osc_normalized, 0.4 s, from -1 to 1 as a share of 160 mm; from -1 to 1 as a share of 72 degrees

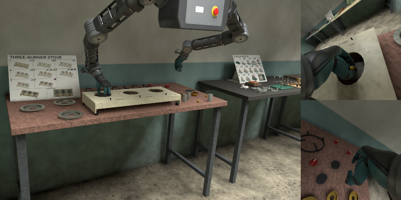R 478 -397 176, -1 0 -100, 93 -38 -1, 16, tips 17 25 106, 17 69 107, 6 43 75, -10 41 66. L 444 241 55, 0 0 -100, 94 34 0, 15, tips 15 -32 124, 25 -60 125, 6 -63 125, -10 -43 56. Base. Camera -932 942 490, 76 -59 -27, -60 -80 6

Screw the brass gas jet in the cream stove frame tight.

[0.000, 0.000, 0.000, 0.000, 0.000, 0.000, 0.67, 0.000, 0.000, 0.000, 0.000, 0.000, 0.000, 0.000, 0.000, 0.000, 0.000, 0.000, 0.000, -0.004, -0.003, -0.002, -0.003, -0.006, 0.552, 0.69, 0.000, 0.000, 0.000, 0.000, -0.008, 0.007, 0.000, 0.000, 0.000, 0.000, 0.000, 0.007, 0.000, 0.000, 0.000]
